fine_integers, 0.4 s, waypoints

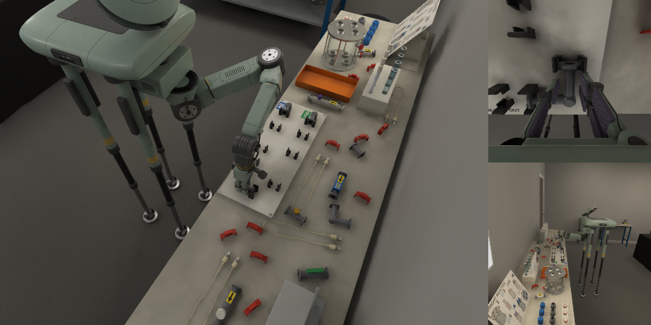R 537 -126 46, 0 0 -100, -7 -100 0, 34. Base. Camera 805 -709 1080, -25 53 -81, 91 41 -1
53713,-12644,4596,-31386,1146,6,3447,0,0,0

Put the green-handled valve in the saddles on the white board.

58094,-15103,10517,-31661,-223,-3,4851,38,-54,1
